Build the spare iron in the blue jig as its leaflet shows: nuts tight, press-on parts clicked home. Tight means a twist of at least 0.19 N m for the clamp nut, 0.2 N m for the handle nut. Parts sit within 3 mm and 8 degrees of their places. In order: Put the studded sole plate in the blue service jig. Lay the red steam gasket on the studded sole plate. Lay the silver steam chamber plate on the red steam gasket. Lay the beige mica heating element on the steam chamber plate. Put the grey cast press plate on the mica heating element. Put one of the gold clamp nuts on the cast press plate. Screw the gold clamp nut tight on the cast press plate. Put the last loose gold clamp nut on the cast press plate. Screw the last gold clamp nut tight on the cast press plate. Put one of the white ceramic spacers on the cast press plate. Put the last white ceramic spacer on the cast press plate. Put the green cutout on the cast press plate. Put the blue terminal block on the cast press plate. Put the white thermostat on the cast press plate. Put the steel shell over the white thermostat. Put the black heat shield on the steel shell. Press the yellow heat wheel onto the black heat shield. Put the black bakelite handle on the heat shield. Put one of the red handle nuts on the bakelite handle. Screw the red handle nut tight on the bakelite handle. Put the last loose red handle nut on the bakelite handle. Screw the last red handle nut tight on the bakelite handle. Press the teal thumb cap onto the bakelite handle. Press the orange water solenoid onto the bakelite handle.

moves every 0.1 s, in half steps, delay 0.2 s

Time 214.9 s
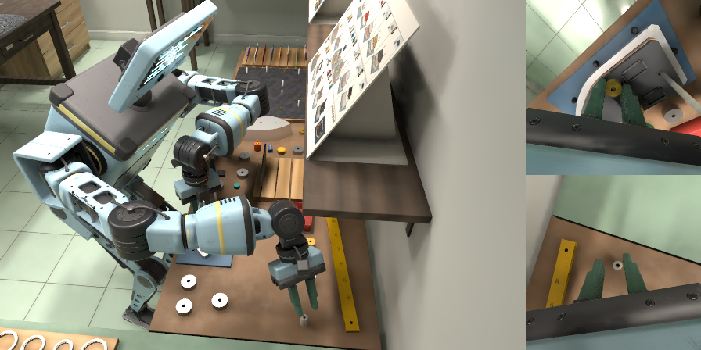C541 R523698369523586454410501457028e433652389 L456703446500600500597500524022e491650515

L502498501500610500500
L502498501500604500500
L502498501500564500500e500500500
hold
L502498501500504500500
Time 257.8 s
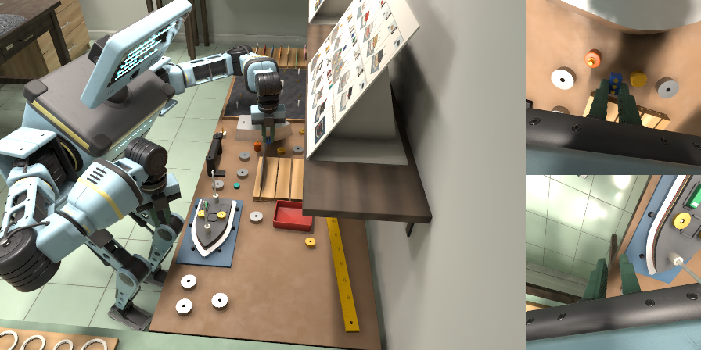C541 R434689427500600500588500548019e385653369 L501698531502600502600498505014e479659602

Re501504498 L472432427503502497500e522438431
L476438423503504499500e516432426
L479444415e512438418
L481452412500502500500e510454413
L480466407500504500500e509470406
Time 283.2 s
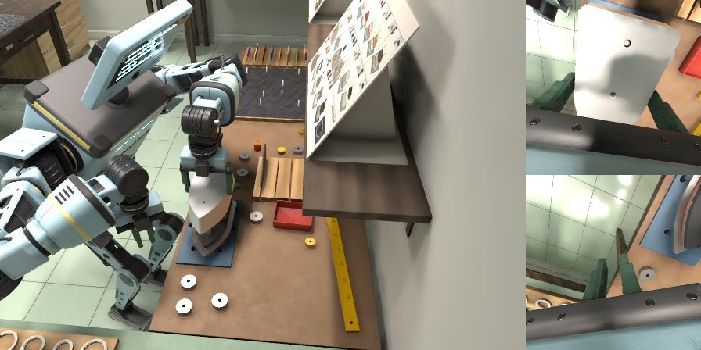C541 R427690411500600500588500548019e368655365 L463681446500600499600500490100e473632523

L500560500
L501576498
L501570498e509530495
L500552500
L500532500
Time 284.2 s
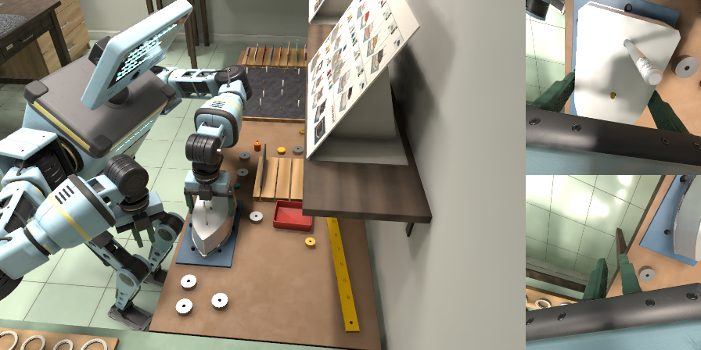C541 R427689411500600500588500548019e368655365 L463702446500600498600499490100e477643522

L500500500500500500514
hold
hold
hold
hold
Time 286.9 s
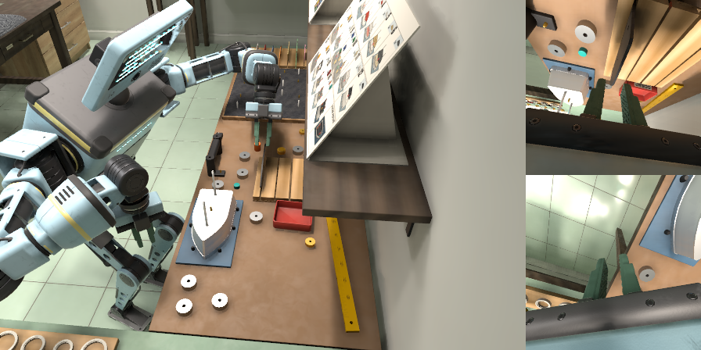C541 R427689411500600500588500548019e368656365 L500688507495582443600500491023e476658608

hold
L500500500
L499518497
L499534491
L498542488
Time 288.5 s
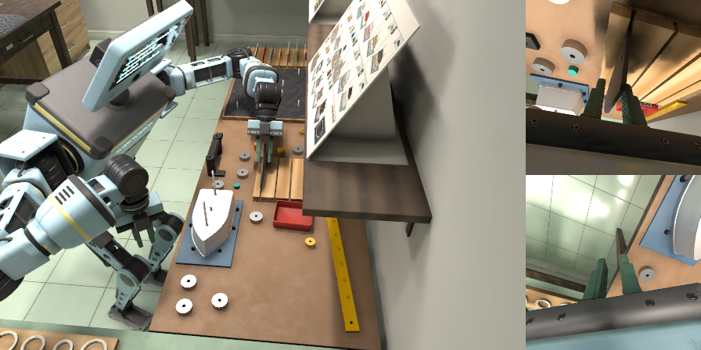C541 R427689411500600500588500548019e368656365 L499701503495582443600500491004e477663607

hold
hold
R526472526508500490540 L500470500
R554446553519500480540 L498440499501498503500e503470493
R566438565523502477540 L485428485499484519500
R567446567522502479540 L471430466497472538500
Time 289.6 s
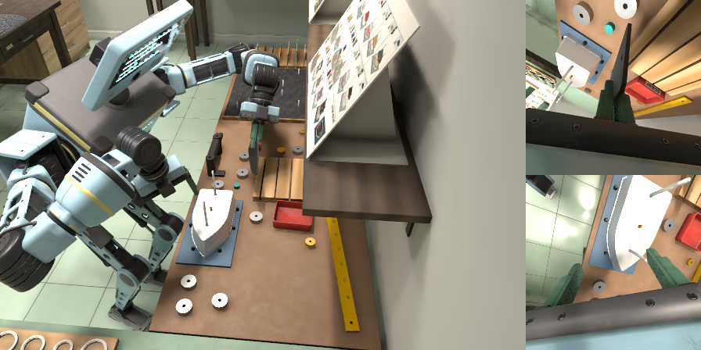C541 R449671433525594524584467543106e387650370 L489678491482577439593533515003e482653596

R567454567526500474500e538500518 L449440420495474539500
R541472541516500483500 L452456413495472543500
L452476406493470547500
L458510409492472551500e513512447
R498500499 L466538421493476549500
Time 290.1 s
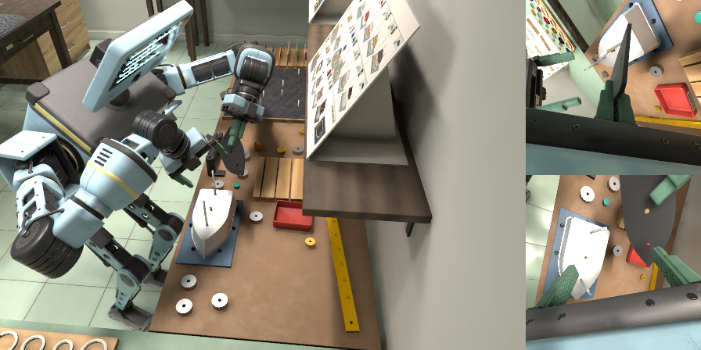C541 R465662448541582539577446534108e396650375 L475663466471564429564568536003e486647579

L483532454494484530500
L495514485497494512500
hold
hold
hold
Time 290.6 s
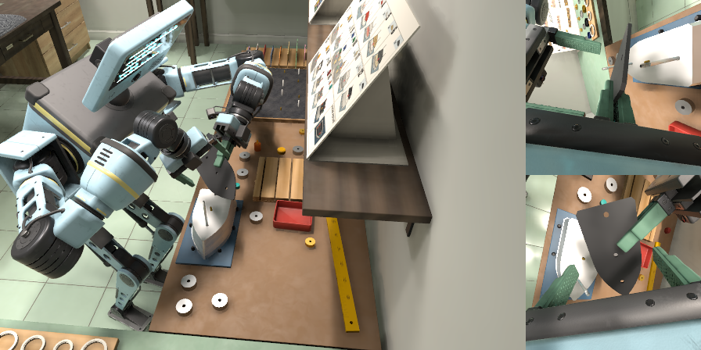C541 R464662448541582539577446534108e395650374 L470668455466554423541583539003e488651573

hold
R501500498
R501502498 L500502500
hold
hold
hold
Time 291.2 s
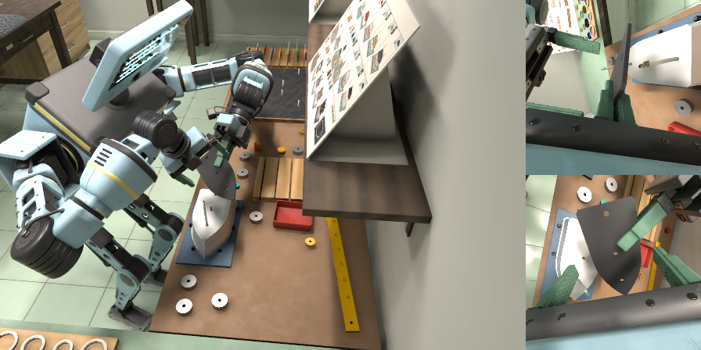C541 R464662448541582539577446534108e395650374 L470668455466554423541582539003e488652573

R510512508500502500500
R519524517
R520530519500502500500
R517530516
R510518508
R503506503
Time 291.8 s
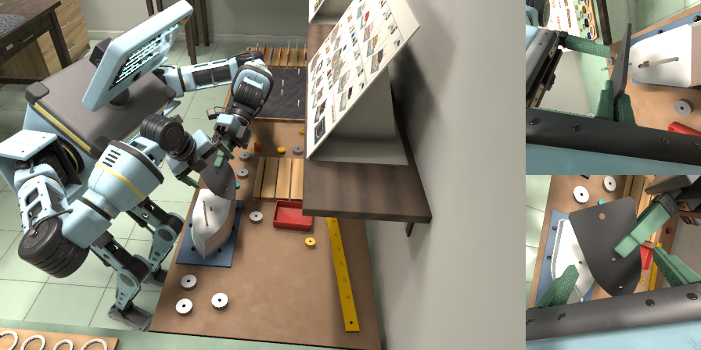C541 R468668451541582539577446533108e399652376 L470668455466554423541582539003e488652573

hold
hold
R500500500500500500463
hold
hold
hold
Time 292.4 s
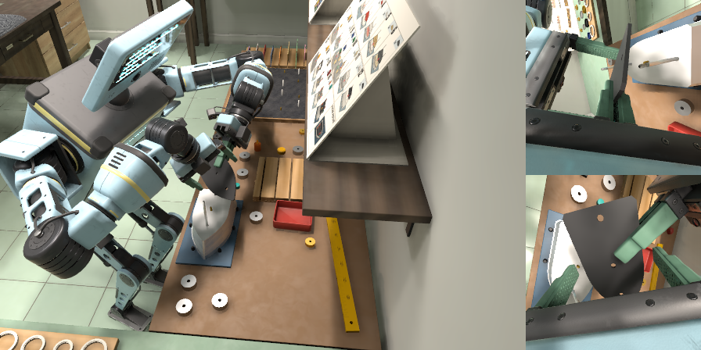C541 R469669452541582539577446533088e399652376 L470668455466554423541582539003e488652573

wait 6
R500498500
hold
hold
L500502500500500500521
hold
L500500500
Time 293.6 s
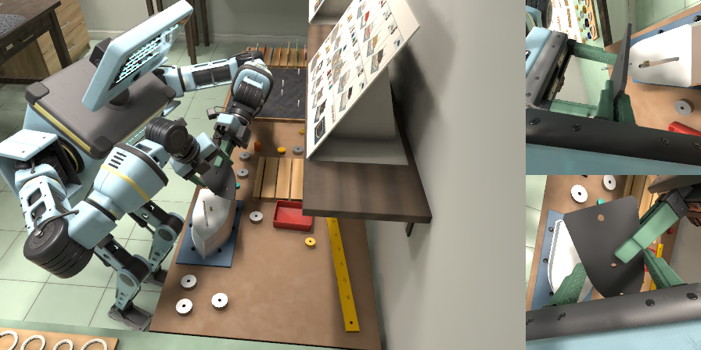C541 R469668452541583538577446533082e399652376 L470668455466554423541582539011e488652573

hold
L504492512
L509478536
L514468554
L515464556
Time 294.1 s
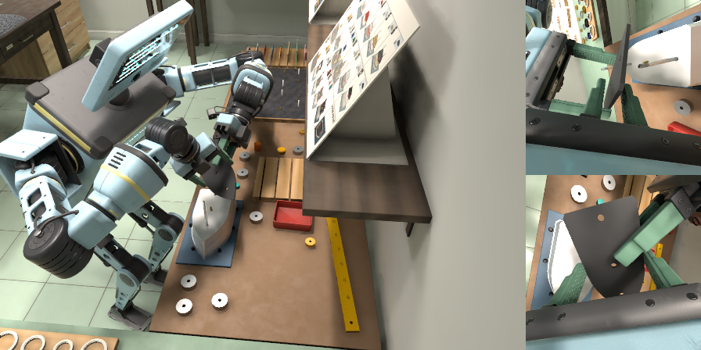C541 R469668452541582539577446533082e399652376 L471666458466554423541582539024e488651576

L517468557504498500500e488484545
L518474560513496499500e484472539
R497492497494506508500 L527496565526492500500e484472532
R490476492487518525500 L538530575539488499500e485478531
R487468490481528535500 L549552579542486498518e486484529
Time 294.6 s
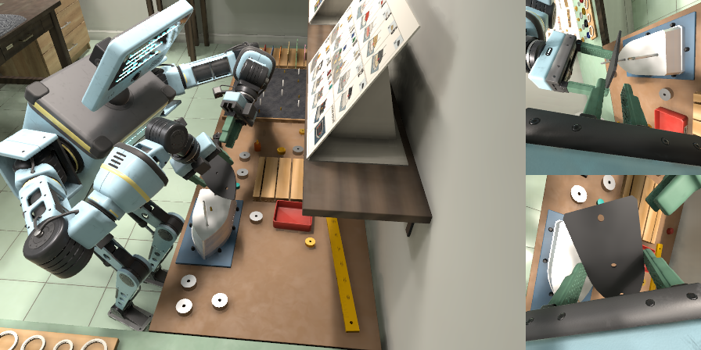C541 R469668451540584537579448533082e400651377 L476660475468561428539578549024e484647588

R487474490477534538500 L552560578540486497500e488494530
R488492488478536536500 L551564575536486498500e489500526
R487514484479536535500 L551566575532486496500e489504526
R485534483480538533500 L552566574530486495500e488506528
R487546484481540531500 L552564574528486495500
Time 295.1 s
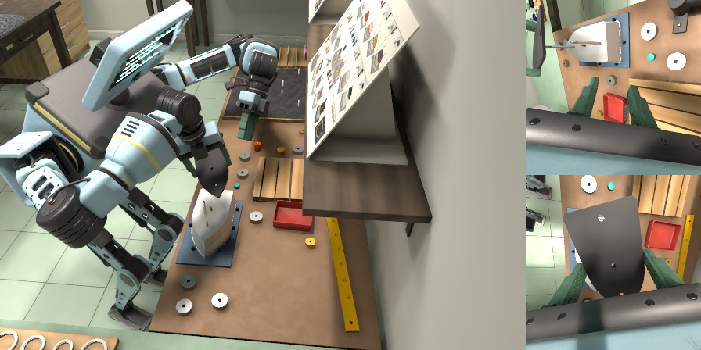C541 R465663449519597514597479514082e409638387 L488674494477582448533557575042e481646596

R490538487486532522500 L553562576528486495500
R494520493494514510500 L552562578530486495500
L552560578532484492500
L552560578534482491500e493498512
L553558581537478489500
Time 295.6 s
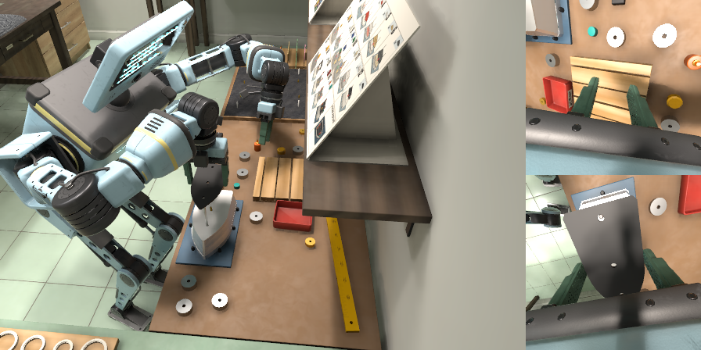C541 R463672446501600499599499490082e412637391 L502691515487594470524533592042e478649602

L552556583541476485500
L540542565531482487500
L520518530516490494500
hold
hold
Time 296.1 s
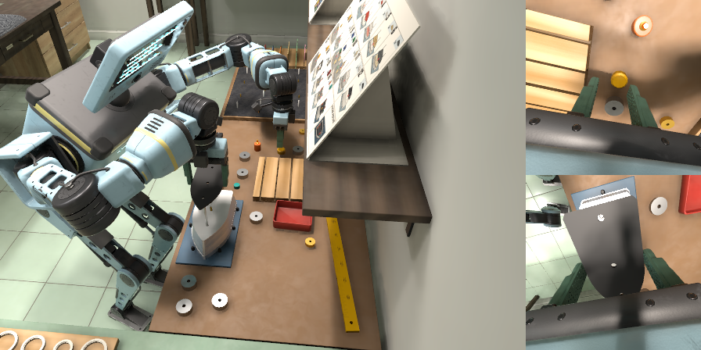C541 R463672446501600500600499490082e412637391 L515705535500600499508501600042e478649603

hold
hold
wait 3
R499508502e499496497 Le498490499
R499516502502502501500
R499518502
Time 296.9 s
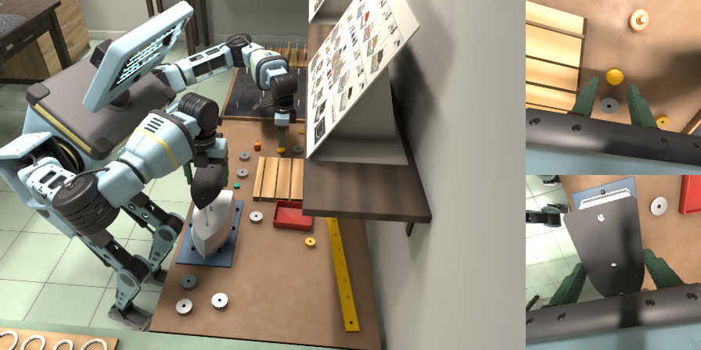C541 R463672446501600500600499490082e412637391 L515705535500600500507500600042e478649603

R500518500
R500508500
hold
hold
hold
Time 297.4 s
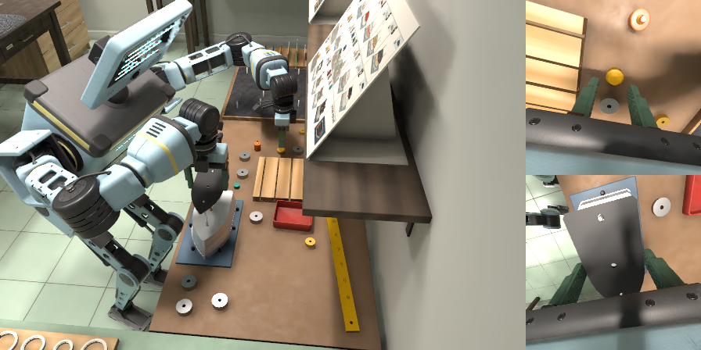C541 R463676446501600500599500489082e412638390 L515705535500600500507500600042e478648603

R500532500
R500564500
R501578498
R498570499
R497550501
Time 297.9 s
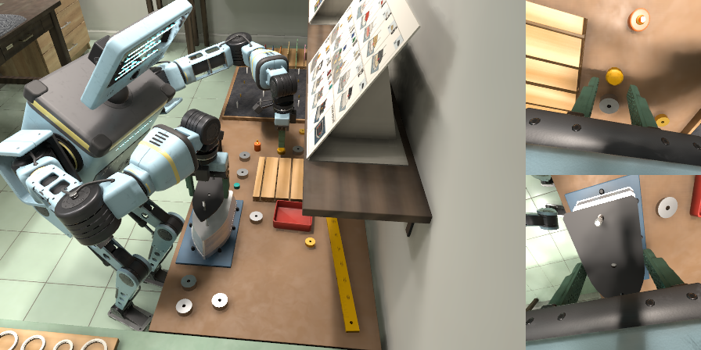C541 R463689446500600500599500489082e412644388 L515705535500600500507500600042e478648603

R499526502
R500516500
R500516500
hold
hold
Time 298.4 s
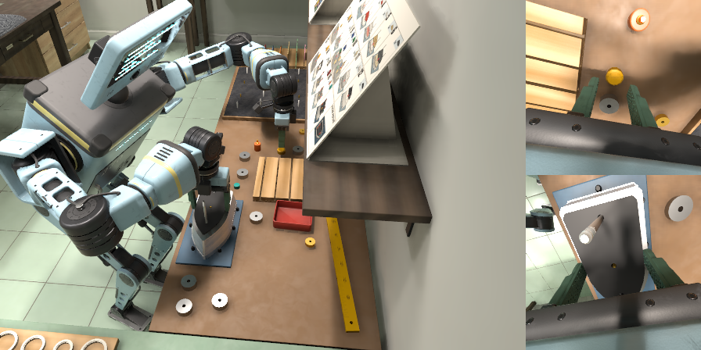C541 R463696446501600500599499489082e413649387 L515705535500600500507500600042e478648603

hold
R498500499499500502515
hold
R500500500500500500500
hold
hold
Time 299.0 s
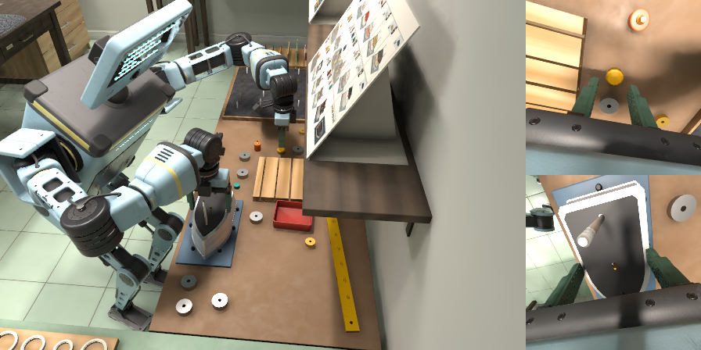C541 R463696446500600500599500490097e413649387 L515705535500600500507500600042e478648603

hold
R500468500e499476502 L500520500
R492440499500504500500 L499540502500502500500
R456448492496516498500 L498548504
R416476482494526498500 L499544502
R399494466495526496500 L498526499
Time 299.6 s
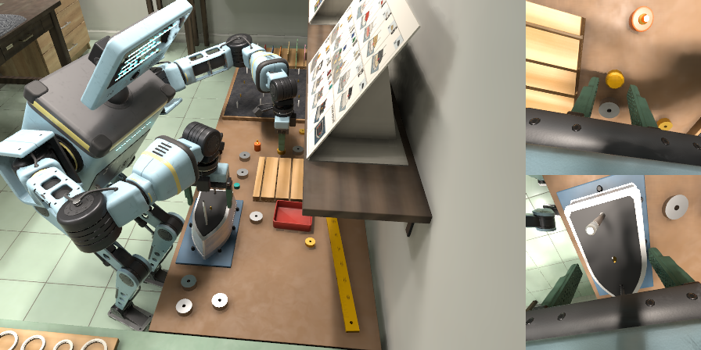C541 R459687445501600499599499484097e410644386 L515712535500600500508500600042e478651603

R398502453497524497500 L498508499501500498460
R407502437498524499500e405500443 L500500500501500498460
R419498425498524499500 L500500500500500500466
R434496414500526500500
R450498407501528503500
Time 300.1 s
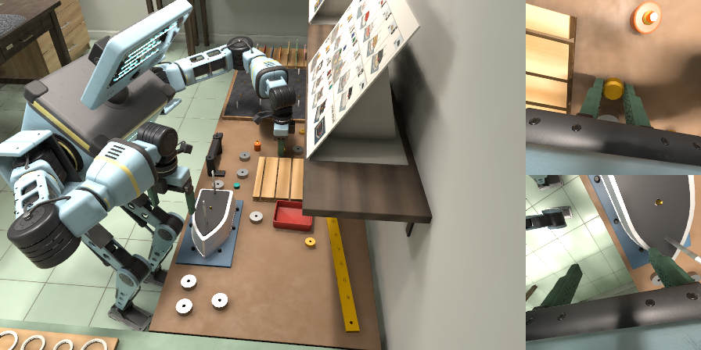C541 R435686433504600496593495464097e387643372 L515715535501600500508500600029e478652603

R473512409507538505500
R493524423508544506500
R501520455505530504500
hold
hold
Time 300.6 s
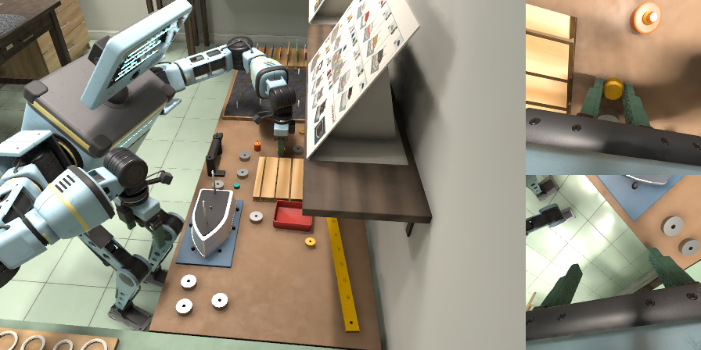C541 R427689411500600500576500435097e366651365 L514715535500600500508500600029e478652603

R500500500
L500494500500502500500
L497470497500508500500
L492444488498516499500
L474444459497530497500e505474483
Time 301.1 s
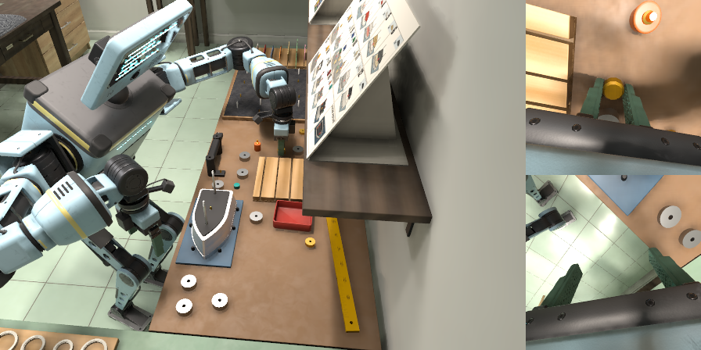C541 R427690410500600500576500435097e366651365 L514713535500600500511500599029e478651603

L454458429497540497500e513468464
Re499492502 L448468411497536497500
L450474407498528499500
L453476405498526499500
R500500500 L453480405498524499500
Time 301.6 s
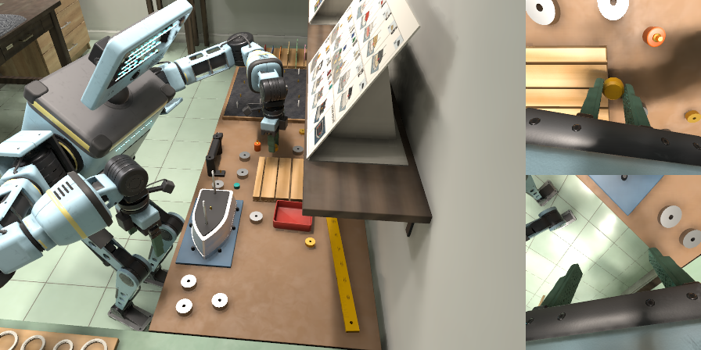C541 R427689411500600500576500435097e366649365 L504701516503600497540502592029e482644592

L454478403499522497500
L454478403501520498500e513480412
L454478403500520500500e506476407
L453478405500520500500e501480409
L453478405500520500500e496482407
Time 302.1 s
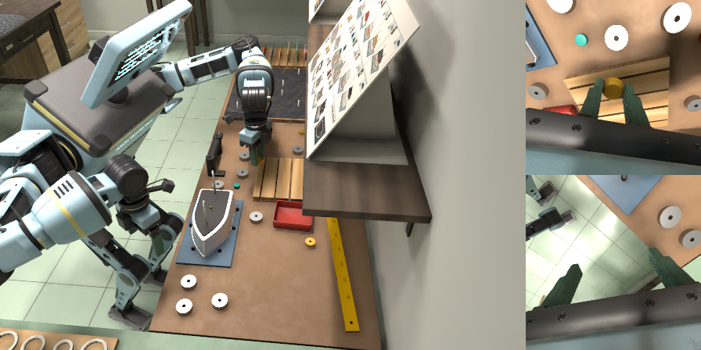C541 R427689411500600500576500435097e366650365 L492696492503600497556501583029e486639569

L453478405500520500500
L451480406500522500500
L445482408500524500500
L443484409502526501500e471492403
L441490413502528501500e466494405
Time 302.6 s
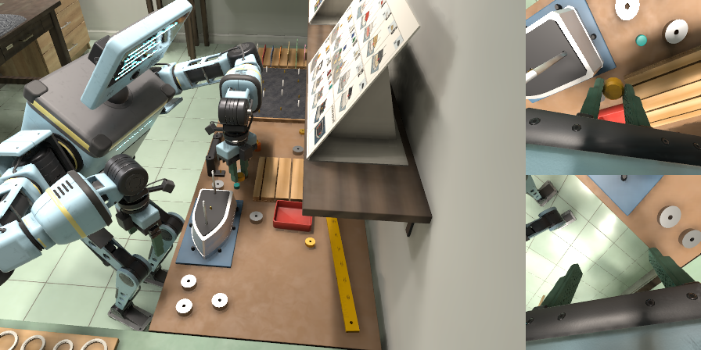C541 R427689411500600500576500435097e366649365 L477689464502600497573501568029e483636542

L441510423504538502500e468508417
L444526437504544502500e470516427
L465522464502530501500e484516461
L489508489
hold
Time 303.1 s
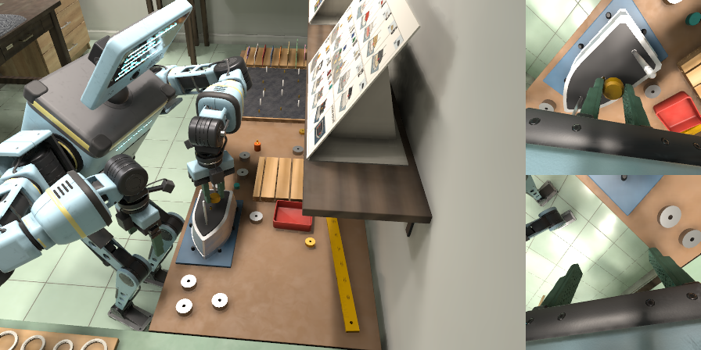C541 R427689410500600500576500435097e366650365 L463692446500600500591500542029e475638522

L499500502
L500502500
L500508500
L501516503
L499520502499500502500
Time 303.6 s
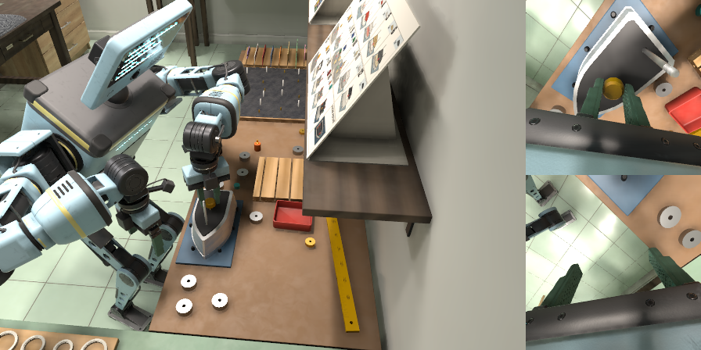C541 R427689410500600500576500435097e366650365 L463692446500600499591500541029e475638522

L500520500
L500518500
L500514500
L500514500
L500512500502500501500
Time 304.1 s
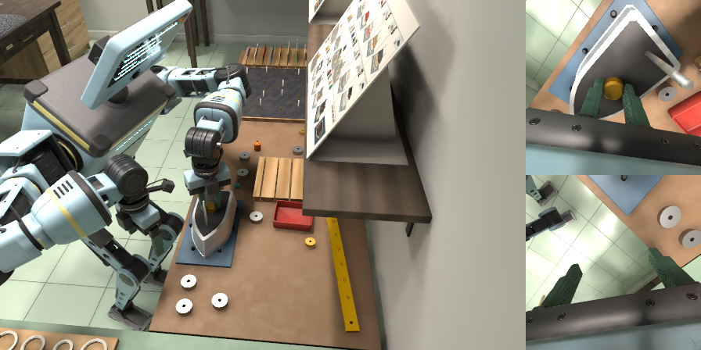C541 R427689411500600500576500435097e366649365 L463696446500600499591501542029e476641522

hold
hold
L500504500
L500498500
L500496500
hold
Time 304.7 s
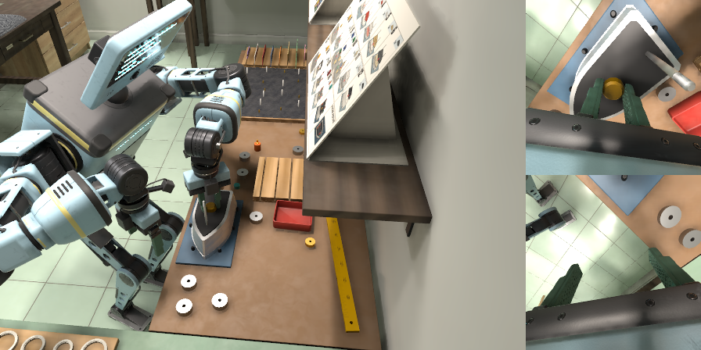C541 R427689410500600500576500435097e366650365 L463696446500600500591500542029e476641522

hold
hold
L500500500
hold
L500502500
L500502500500500500515
L500500500500500500508
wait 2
